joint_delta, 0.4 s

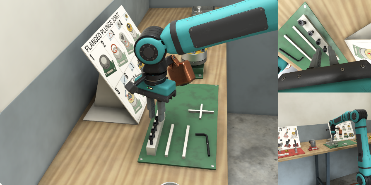R joints 9 9 99 0 72 111, 732 -103 867, 0 0 -100, 87 -50 0, 22. Camera 655 687 1427, 13 -85 -51, -99 -11 -8

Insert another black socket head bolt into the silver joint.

R501501500500500498500
